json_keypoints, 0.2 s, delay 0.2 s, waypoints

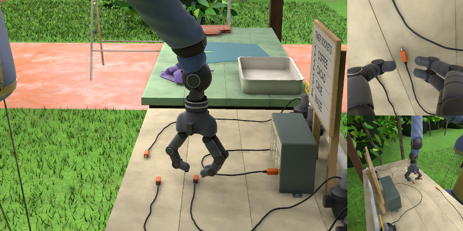R 748 51 33, 0 0 -100, 99 -15 0, 37, tips 0 -30 159, 15 29 160, -15 29 160. Camera 1084 -1346 664, -26 91 -31, 96 27 -1
{"arm": {"points": [748.9, 50.6, 153.3, 720.4, 55.3, 33.4, 776.6, 46.7, 33.2], "thumb": [0.0, -30.4, 158.5], "index": [15.2, 28.7, 159.8], "middle": [-15.2, 29.3, 159.8]}}

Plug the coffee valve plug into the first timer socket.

{"arm": {"points": [745.3, 50.3, 129.3, 723.3, 54.3, 9.2, 767.9, 47.4, 9.3], "thumb": [0.0, -25.4, 158.5], "index": [15.2, 22.0, 159.8], "middle": [-15.2, 22.2, 159.8]}}
